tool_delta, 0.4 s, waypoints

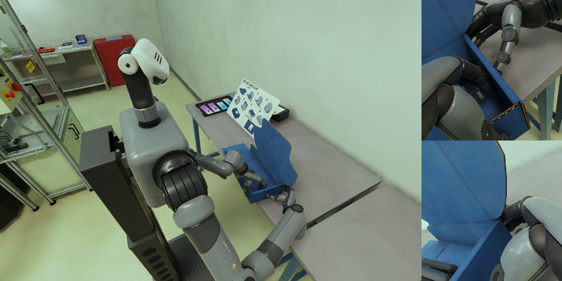R 279 800 567, -50 36 79, 84 -4 55, 88, tips 11 -6 122, 28 99 125, 6 97 124, -17 93 121. L 173 820 563, 0 96 -28, -99 -5 -16, 60, tips 18 -8 124, 27 -84 125, 6 -85 125, -16 -85 121. Base. Camera 1737, -3 64 77, 100 5 0

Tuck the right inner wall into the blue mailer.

R504495518506503497486t506503501i500499500m500500500r500499500 L517500507503502494485t502490499i501492500m500500500r500500500 B500500500
